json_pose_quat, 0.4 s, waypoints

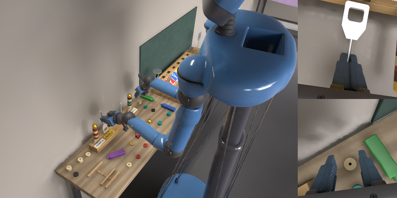R 548 -343 75, 43 -26 -87, -51 -86 0, 42. L 614 45 150, 85 -16 -50, 18 98 0, 5. Base. Camera -54 1046 1296, 27 -72 -64, -93 -38 3
{"right": {"position": [0.548, -0.343, 0.075], "rotation": [0.070, 0.931, -0.256, 0.250], "gripper": 0.042}, "left": {"position": [0.614, 0.045, 0.150], "rotation": [0.499, 0.080, 0.862, -0.046], "gripper": 0.005}, "base": [0.000, 0.000, 0.000]}

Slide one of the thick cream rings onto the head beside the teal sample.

{"right": {"position": [0.546, -0.342, 0.032]}, "left": {"position": [0.616, 0.045, 0.140], "rotation": [0.498, 0.083, 0.862, -0.047], "gripper": 0.000}}
